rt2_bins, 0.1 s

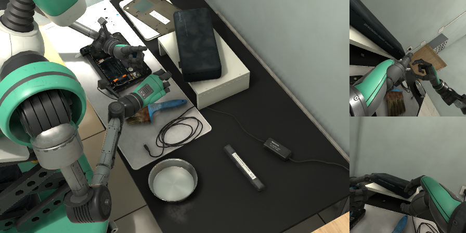R 534 52 146, 57 48 -67, 79 -7 61, 32, tips 15 23 125, 24 70 125, 6 70 125, -10 40 66, -21 39 59. L 489 154 131, -35 -94 4, -94 35 -1, 0, tips 67 -95 80, 23 -42 60, 5 -41 60, -12 -35 48, -29 -44 57. Camera 126 -988 1412, 24 56 -79, 88 -47 -6

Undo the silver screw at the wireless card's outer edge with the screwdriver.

0 128 128 128 128 128 128 171 128 128 128 128 128 128 128 128 128 128 128 128 128 128 128 125 130 128 128 128 113 255 128 128 128 128 128 128 128 128 128 128 128 128 128 128 128
